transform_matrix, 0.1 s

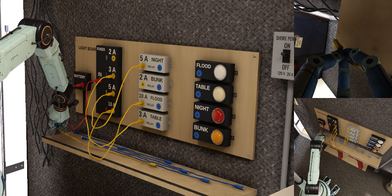R 453 550 66, 15 68 -72, -17 -70 -69, 0, tips 0 -4 147, 5 4 149, -5 4 149. Base. Camera -320 -1475 583, 52 84 -18, 85 -52 2
matrix: 0.973 -0.173 0.150 0.453 -0.229 -0.700 0.677 0.550 -0.012 -0.693 -0.721 0.066; gripper: 0.000; thumb: 0.000 -0.004 0.147; index: 0.005 0.004 0.149; middle: -0.005 0.004 0.149
base: 0.000 0.000 0.000

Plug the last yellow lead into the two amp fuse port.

matrix: 0.939 -0.245 0.242 0.414 -0.341 -0.764 0.549 0.523 0.050 -0.598 -0.800 0.090; gripper: 0.073; thumb: 0.000 0.037 0.108; index: -0.041 -0.024 0.085; middle: 0.042 -0.025 0.083
